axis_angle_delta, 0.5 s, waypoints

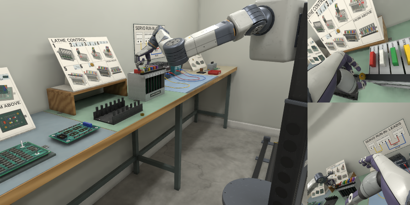R 470 -204 1233, 2 97 -23, 95 5 31, 96, tips 15 -12 123, 21 106 124, 4 106 125, -13 107 122, -28 104 102. L 600 419 1025, 2 0 -100, -66 -75 -2, 16, tips 15 -25 124, 15 -69 125, 6 -44 74, -10 -40 66, -21 -39 60. Base. Camera -468 1159 1216, 76 -58 -29, -61 -79 -1

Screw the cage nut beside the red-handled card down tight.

right position: 0.0 0.0 0.0; thumb: 0.0 0.0 0.0
left position: 0.1 0.2 -1.1; rotation: -0.32 0.73 0.61 1.4; gripper: 1.4; thumb: 0.0 -0.3 0.0; index: 0.0 0.2 0.0; middle: 0.0 0.0 0.0; ring: 0.0 0.0 0.0; little: 0.0 0.0 0.0
base: 0.0 0.0 0.0
